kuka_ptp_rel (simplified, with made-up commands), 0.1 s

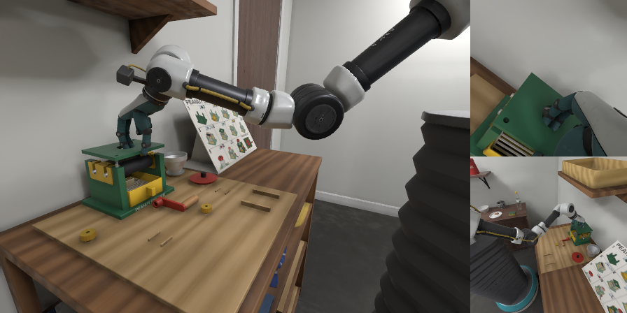R joints 36 19 71 -5 -74 33, 600 -447 156, 3 -2 -100, 78 -63 4, 34, tips 16 22 124, 24 71 125, 7 71 125, -10 43 56, -22 41 51. Torso joints 449. Base. Camera 488 129 303, -23 -93 -29, -97 23 2

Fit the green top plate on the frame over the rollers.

PTP_REL {A1 -0.12, A2 0.01, A3 -0.34, A4 0.00, A5 0.45, A6 0.08}
GRIP(18.7)
